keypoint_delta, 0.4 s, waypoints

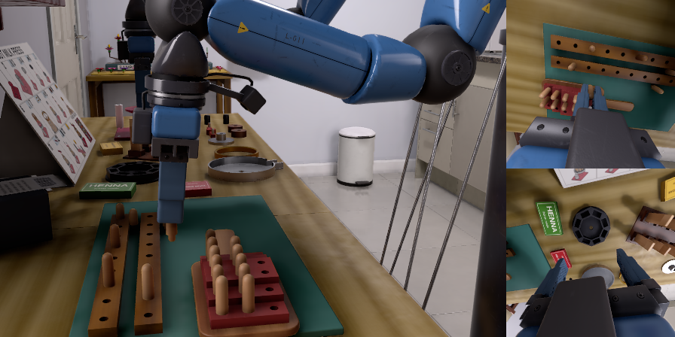R -220 151 1108, 0 100 0, -18 0 98, 94. L -96 210 600, -9 100 -1, -16 0 99, 11. Base. Camera 316, 0 26 97, 100 0 0

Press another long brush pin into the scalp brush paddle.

R500500500 L569493536503501489500501511 B500500500
